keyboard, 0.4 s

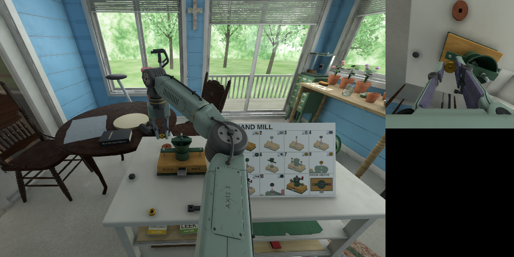R -140 361 577, 0 100 0, 94 0 35, 24. Base. Camera 551, 0 50 87, 100 0 0

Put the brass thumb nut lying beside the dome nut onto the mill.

> f17 i1 q1 x24
